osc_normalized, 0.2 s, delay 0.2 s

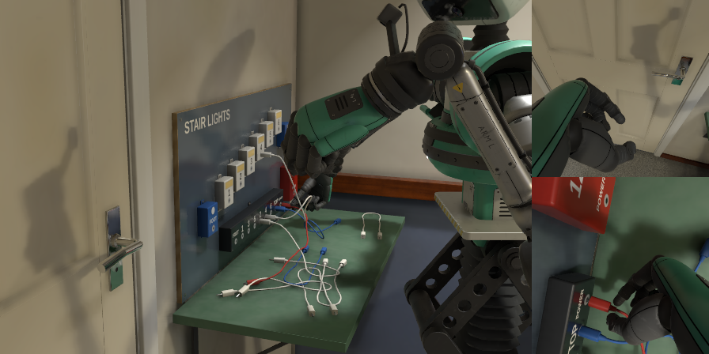R 378 -602 877, 72 40 -57, -18 -68 -71, 4, tips 15 33 124, 16 59 125, 6 44 74, -10 40 66, -21 39 59. L 338 422 1219, 15 -56 -81, -96 -27 1, 14, tips 15 -26 124, 15 -67 125, 6 -43 74, -10 -41 66, -21 -39 60. Base. Camera 342 1215 1389, 7 -97 -23, -100 -7 1

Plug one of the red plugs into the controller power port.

[0.005, -0.006, 0.002, 0.000, 0.000, 0.000, 0.99, -0.002, 0.016, 0.006, 0.001, -0.009, 0.001, 0.000, 0.000, 0.000, 0.000, 0.000, 0.000, 0.000, 0.000, 0.000, 0.000, 0.000, 0.000, 0.000, 0.000, 0.000, 0.70, 0.000, 0.000, 0.000, 0.000, 0.000, 0.000, 0.000, 0.000, 0.000, 0.000, 0.000, 0.000, 0.000, 0.000, 0.000, 0.000, 0.000, 0.000]
